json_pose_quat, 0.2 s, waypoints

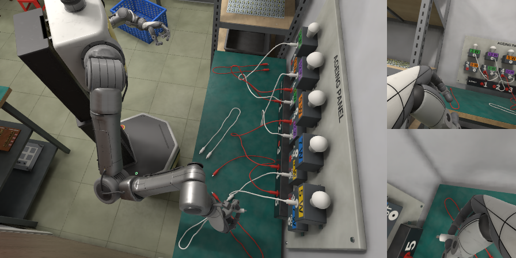R 310 -737 1005, 80 10 -60, -33 -75 -57, 2, tips 17 36 122, 19 58 124, 7 49 67, -11 46 60. L 359 186 940, 17 -84 -52, -90 8 -43, 11, tips 17 -32 122, 18 -70 124, 7 -47 80, -11 -44 71. Base. Camera 142 -787 1868, 15 42 -90, 92 -38 -2
{"right": {"position": [0.310, -0.737, 1.005], "rotation": [0.201, -0.844, 0.293, -0.402], "gripper": 0.002, "thumb": [0.017, 0.036, 0.122], "index": [0.019, 0.058, 0.124], "middle": [0.007, 0.049, 0.067], "ring": [-0.011, 0.046, 0.060]}, "left": {"position": [0.359, 0.186, 0.940], "rotation": [0.202, 0.510, -0.707, 0.447], "gripper": 0.011, "thumb": [0.017, -0.032, 0.122], "index": [0.018, -0.070, 0.124], "middle": [0.007, -0.047, 0.080], "ring": [-0.011, -0.044, 0.071]}, "base": [0.000, 0.000, 0.000]}

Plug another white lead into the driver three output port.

{"right": {"position": [0.347, -0.761, 1.003], "rotation": [0.215, -0.829, 0.326, -0.400], "gripper": 0.000, "thumb": [0.017, 0.047, 0.118], "index": [0.021, 0.048, 0.118]}, "left": {"rotation": [0.202, 0.511, -0.706, 0.446], "thumb": [0.016, -0.032, 0.122], "index": [0.018, -0.070, 0.123]}}
